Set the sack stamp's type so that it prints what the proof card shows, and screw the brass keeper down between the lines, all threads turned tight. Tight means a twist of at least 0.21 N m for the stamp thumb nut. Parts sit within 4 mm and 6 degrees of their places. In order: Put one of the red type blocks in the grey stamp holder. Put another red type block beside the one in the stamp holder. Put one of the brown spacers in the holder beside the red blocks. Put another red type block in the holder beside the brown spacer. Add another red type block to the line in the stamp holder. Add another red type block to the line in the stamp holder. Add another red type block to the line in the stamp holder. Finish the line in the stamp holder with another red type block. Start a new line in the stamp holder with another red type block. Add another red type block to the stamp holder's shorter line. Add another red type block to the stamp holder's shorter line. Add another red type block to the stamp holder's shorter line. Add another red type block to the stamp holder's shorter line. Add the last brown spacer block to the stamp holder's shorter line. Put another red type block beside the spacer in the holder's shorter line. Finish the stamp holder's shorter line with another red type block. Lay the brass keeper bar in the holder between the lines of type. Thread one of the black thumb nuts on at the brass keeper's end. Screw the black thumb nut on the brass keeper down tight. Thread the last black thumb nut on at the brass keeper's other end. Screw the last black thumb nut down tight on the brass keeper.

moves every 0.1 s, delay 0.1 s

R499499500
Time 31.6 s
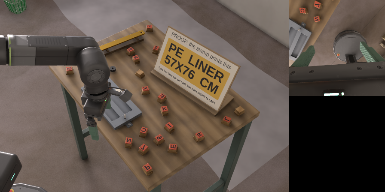C548 R471713416500600500478500402110e386618406

B501501503
B505502511
B510505521
B515508532
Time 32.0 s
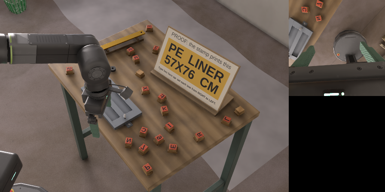C548 R472713421500600500481500402110e388618408

B519510541
B522512550
R500500499 B525515558
B528517565
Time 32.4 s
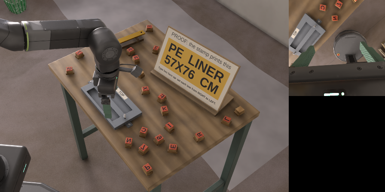C548 R478713444500600500496500400110e397618419

B531518570
B533519574
B533519576
B533520577
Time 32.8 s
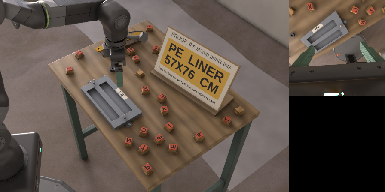C548 R481713479500600500519500402110e407618436

B533520577
B533519575
B532518571
B529517566
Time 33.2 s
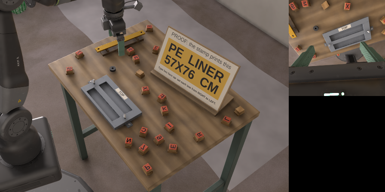C548 R475713515500600500541500409110e413618456

B526515561
B523513553
B520511544
B516509535
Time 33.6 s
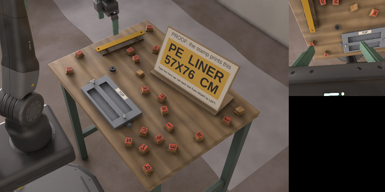C548 R465713539500600500556500417110e414618471

B511506526
B506503515
hold
hold
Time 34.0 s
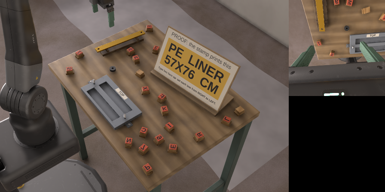C548 R461713547500600500560500420110e414618476

hold
hold
R503503490500500500460
R506507478500500500460
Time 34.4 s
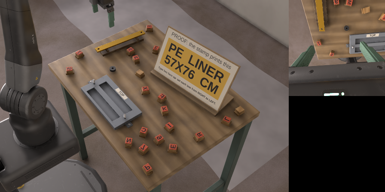C548 R462713545500600500560500420110e414617475

R510511464500501500460
R514514453
R516517446500501500460
R517519443500501500460
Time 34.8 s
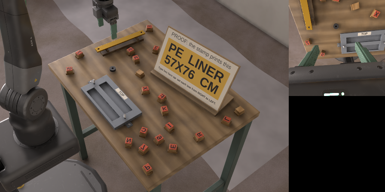C548 R467719529500600500559500419076e414616469

R517519442500501500475
R517518442
R517519442499501499500
R518519443
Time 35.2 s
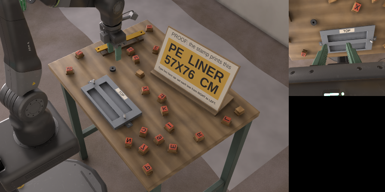C548 R476729500500600501558501418044e414615460

R518519443499501500500
R518519442
R518519442499501499500
R518519443499501499500
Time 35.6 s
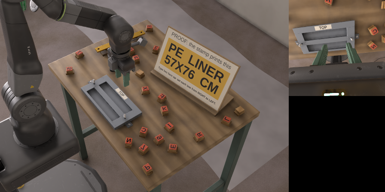C548 R484736478499600501557501418044e418615458

R517519443
R518519442499501500500
R518519442
R518519443499501499500
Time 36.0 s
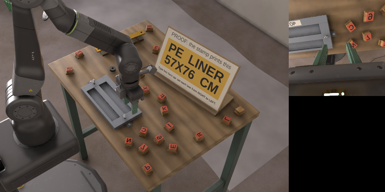C548 R493746450499600501555501417044e432618453

R518520443
R518520442499501500500
R518518444
R517517448
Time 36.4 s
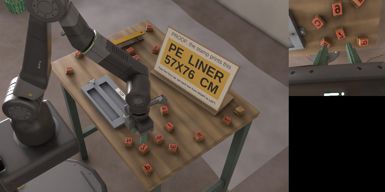C548 R501754425499600501554501416044e447623444

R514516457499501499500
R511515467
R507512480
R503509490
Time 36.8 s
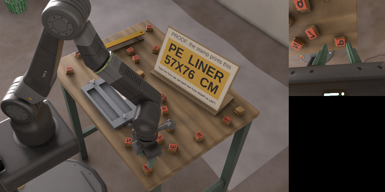C548 R506761410500600500554500416044e456629436

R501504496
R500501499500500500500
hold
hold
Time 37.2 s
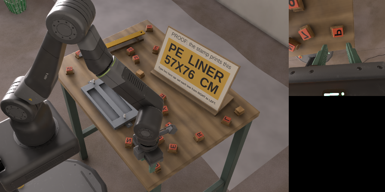C548 R506763409500600500554500416044e458629435

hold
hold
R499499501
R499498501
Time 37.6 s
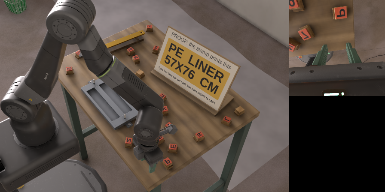C548 R506763409500600500554500416044e458629435

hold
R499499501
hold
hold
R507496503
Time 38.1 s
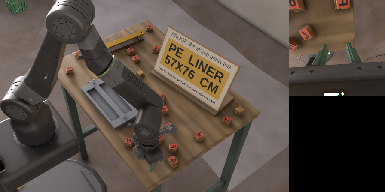C548 R506762409500600500554500416044e458629436

R517492506
R529493511
R538497514
R537501514
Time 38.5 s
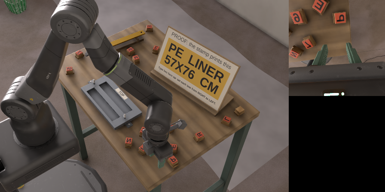C548 R518760413500600500554500416044e462632438

R530503512
R519504508
R510505504
R503503501
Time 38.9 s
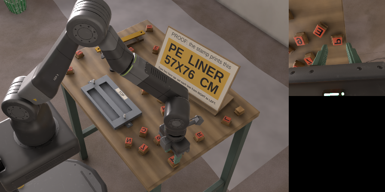C548 R528762417499600500554500416044e468636440

hold
R499499500
hold
R499500500
R499505500
R499511500
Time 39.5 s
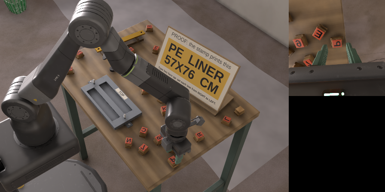C548 R528763417500600500554500416044e469637440

R499514500
R499514500
R499510500
R499506501
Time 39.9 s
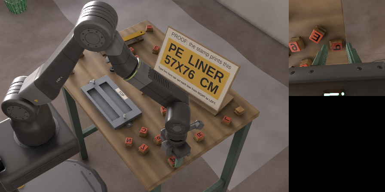C548 R528769417500600500554500416044e473640439

hold
hold
R499499500500499500469
hold
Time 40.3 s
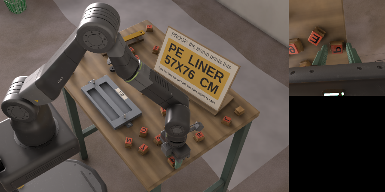C548 R529770417500600500554500416044e473640439

hold
hold
hold
hold
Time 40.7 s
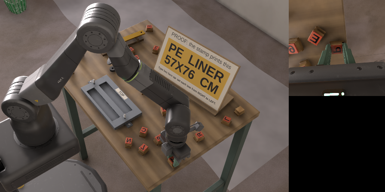C548 R529770417499600500554501416026e473641439

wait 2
R499488500
R498477501
R494472506500496500500
R490473513499490500500
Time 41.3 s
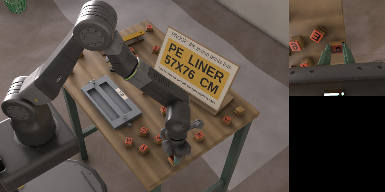C548 R528764417500600500555500416026e468636440

R482480524499481501500
R475489534499473502500
R468495543499466503500
R464498549500461503500
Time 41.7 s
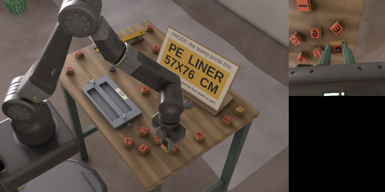C548 R519757429498600498580500439026e458629449

R462499551500460504500
R462500551500459504500
R462500551501459504500
R463499550502461504500
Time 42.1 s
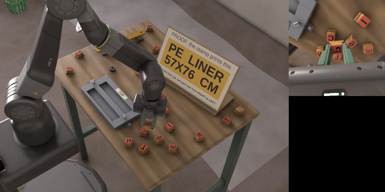C548 R502757452494600495600505498026e448624460

R467499545502465504500
R472500538501470504500
R477503530501476504500
R483505523502482503500
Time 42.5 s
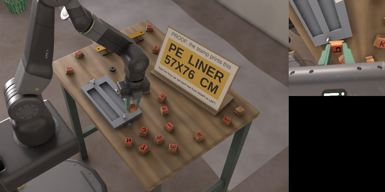C548 R489757470492599492587511547026e441623468

R490507514501489502500
R495508507501495501500
R498505502
hold
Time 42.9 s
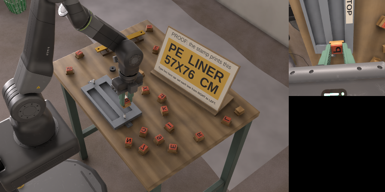C548 R484760476490599493579512560026e442624471

hold
hold
R500500500
R500501500
R500507500
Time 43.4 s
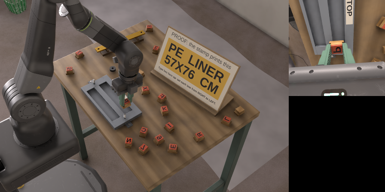C548 R485760476490599493579512560026e442624471

R500513500
R501513499
R501510498
R501506498
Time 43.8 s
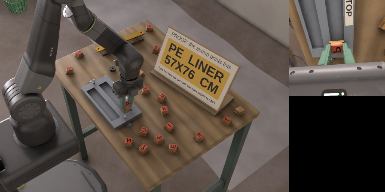C548 R485765476490599493579512560026e447626473

R501504499500500499500
R500505499504500494500
R499507498507500490500
R499504498505500493500
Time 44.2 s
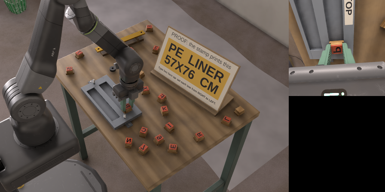C548 R486768475496600497580505560026e447626472

hold
R500500500
hold
R500500500500500500518
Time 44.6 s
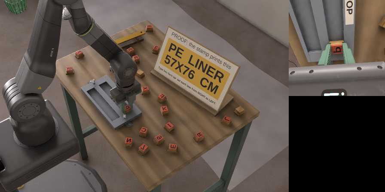C548 R485769475500600500580500560026e447626472

hold
hold
hold
R499498499
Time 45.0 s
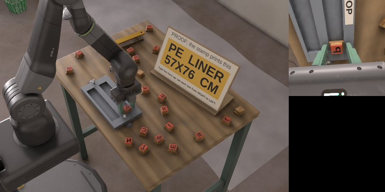C548 R486769475500600500580501560044e447626472

R499491499
R501483498500501500500
R507481492500505500500
R515484483500509500500
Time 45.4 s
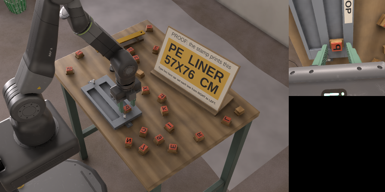C548 R486764474500600500581500559044e443623468

R526490472500513500500
R533496464500517500500
R538499460500520500500
R540499458500521500500
